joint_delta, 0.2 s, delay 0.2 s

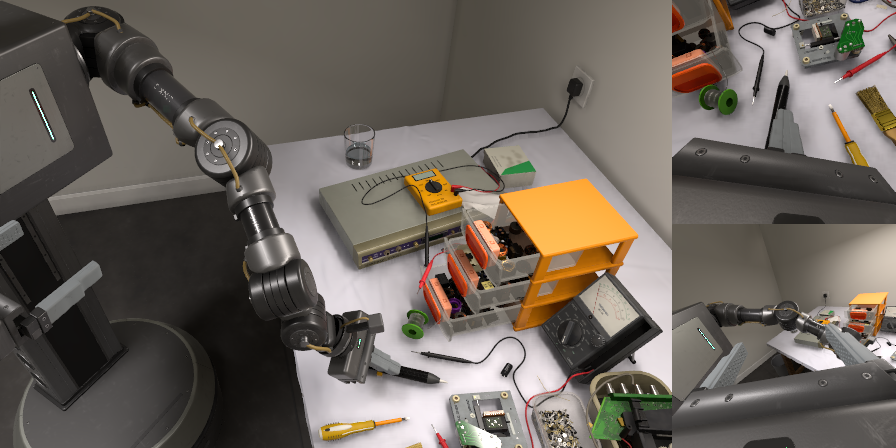R joints 58 44 -23 114 -57 36 -96, 467 -138 1205, -8 99 -7, 99 8 -7, 110. L joints 81 -6 -125 39 -58 -26 -27, 759 171 794, 59 40 -71, 29 -92 -27, 0. Torso joints 701. Camera 960 -313 1649, -39 60 -70, 84 54 -1

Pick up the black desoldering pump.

R500500500499500501499500 L480488490462515504482500
